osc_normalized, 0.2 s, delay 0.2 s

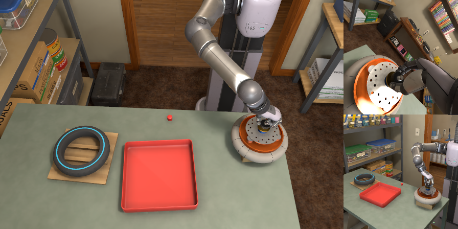R 566 -6 165, 0 -2 -100, 2 100 -2, 26, tips 14 20 104, 21 58 105, 6 60 105, -9 36 47. Base. Camera 1129 -301 984, -58 -3 -81, -5 100 0

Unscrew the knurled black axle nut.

[0.000, 0.000, 0.000, -0.003, 0.001, 0.104, 0.36, 0.008, -0.086, 0.022, 0.009, 0.049, 0.011, 0.002, 0.047, 0.013, 0.000, 0.000, 0.000, 0.000, 0.000, 0.000]
